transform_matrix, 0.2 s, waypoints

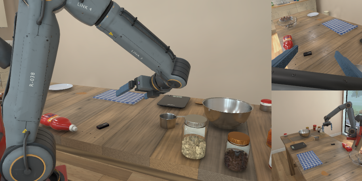R 455 226 182, -22 86 -47, 96 12 -24, 128. Camera 158 -566 435, 35 90 -27, 93 -37 -1
matrix: 0.151 0.963 -0.221 0.455 0.502 0.118 0.857 0.226 0.851 -0.241 -0.466 0.182; gripper: 0.128

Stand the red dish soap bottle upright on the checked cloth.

matrix: 0.058 0.959 -0.276 0.414 0.571 0.195 0.797 0.271 0.819 -0.204 -0.537 0.167
